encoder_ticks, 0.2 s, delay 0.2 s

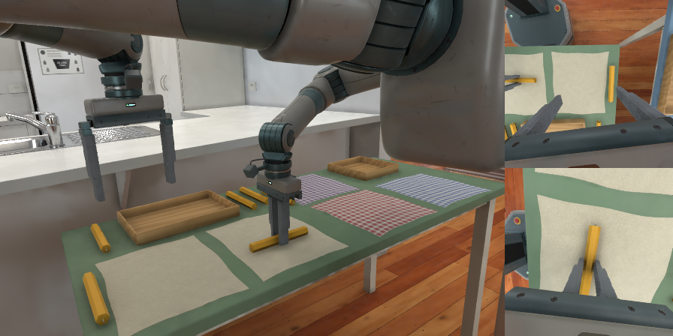R joints 79 6 -112 110 71 -73 28, 420 59 16, 0 0 -100, 99 -16 0, 24. L joints 111 71 -114 125 94 -83 53, 464 388 226, 0 0 -100, 0 100 0, 128. Torso joints 681. Base. Camera -165 616 413, 75 -61 -25, -64 -77 -5
2952,2116,776,3299,2859,1221,2364,24,3314,2852,754,3474,3112,1103,2651,128,681,0,0,2048

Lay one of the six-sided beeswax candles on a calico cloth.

2953,2116,777,3294,2869,1222,2351,35,3314,2852,754,3474,3112,1103,2651,128,681,0,0,2048
